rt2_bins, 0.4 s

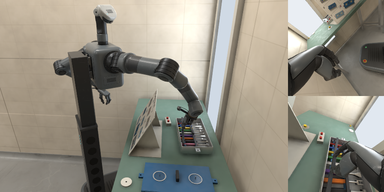R 453 -327 86, -25 14 -96, 71 70 -8, 17, tips 16 25 123, 26 74 124, 6 45 64, -14 43 57. L 113 377 30, 0 0 -100, -71 71 0, 19, tips 17 -29 123, 25 -65 124, 6 -64 124, -13 -40 67. Base. Camera -255 -1247 810, 38 83 -40, 91 -42 -1

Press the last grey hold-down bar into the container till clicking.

0 129 127 126 131 122 147 249 128 128 128 128 128 128 128 128 128 128 128 128 128 128 128 128 128 128 204 128 128 128 128 128 128 128 128 128 128 128 128 128 128 128
